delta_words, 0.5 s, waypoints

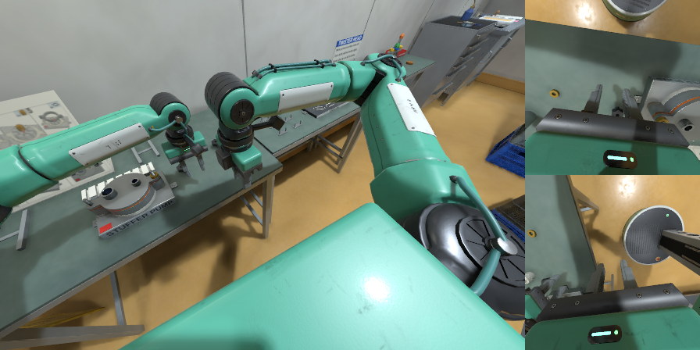R -52 352 279, 0 100 1, 60 1 -80, 30. L -223 434 386, -1 100 -1, -83 -1 -56, 38. Base. Camera 522, 0 77 64, 100 0 0

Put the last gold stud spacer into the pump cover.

R right 7 down 9 near 2 tipaway 0 L right 81 down 41 away 140 cw 2 B500500500
